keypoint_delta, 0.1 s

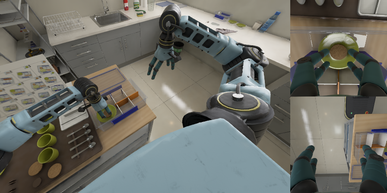R 85 349 399, 0 100 0, -83 0 -55, 112, tips 19 -66 131, 19 66 131, -19 66 131, -19 -66 131. L -238 527 248, 0 100 0, -59 0 81, 45, tips 19 30 131, 19 -31 131, -19 -31 131, -19 31 131. Base. Camera 579, 0 83 55, 100 0 0

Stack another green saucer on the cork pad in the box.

R500500500500500500500500500r500500500 L500445500498499502503499495t500501500i500499500m500499500r500501500 B500500500
